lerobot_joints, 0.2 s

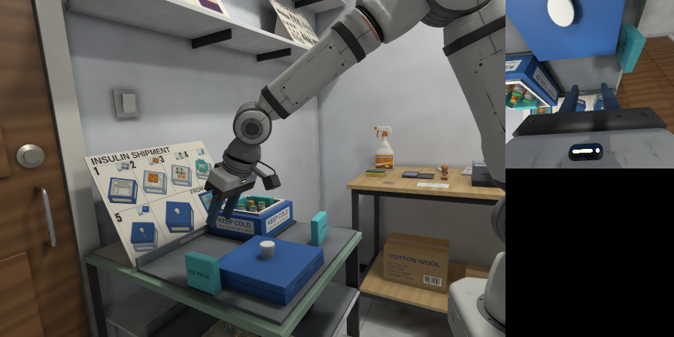R joints -5 16 110 -18 29 34, 627 16 126, 45 -12 -88, 25 97 0, 42. Torso joints 401. Camera 331 578 333, 35 -92 -17, -94 -34 -7
{"j1.pos": -5.1, "j2.pos": 15.5, "j3.pos": 109.7, "j4.pos": -18.3, "j5.pos": 29.5, "j6.pos": 33.9, "grip.pos": 38, "t1.pos": 400.8}

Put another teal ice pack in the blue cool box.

{"j1.pos": -11.6, "j2.pos": 14.9, "j3.pos": 111.2, "j4.pos": -23.1, "j5.pos": 30.3, "j6.pos": 44.2, "grip.pos": 35, "t1.pos": 400.8}
